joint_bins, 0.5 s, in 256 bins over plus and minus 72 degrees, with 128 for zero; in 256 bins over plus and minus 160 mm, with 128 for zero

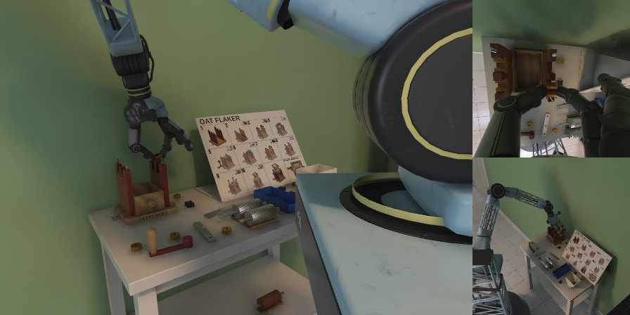R joints 10 47 -51 98 32 41 69, 535 -568 979, -5 -30 -95, -75 -61 23, 11, tips 0 -18 175, 30 95 176, 0 17 177, -30 94 177. Torso joints 504. Base. Camera 216 295 1155, 9 -97 -22, -100 -9 -4

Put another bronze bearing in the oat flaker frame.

127 130 127 128 126 128 129 0 128 128 128 128 128 128 128 128 128 128 128 128 128 128 128 128
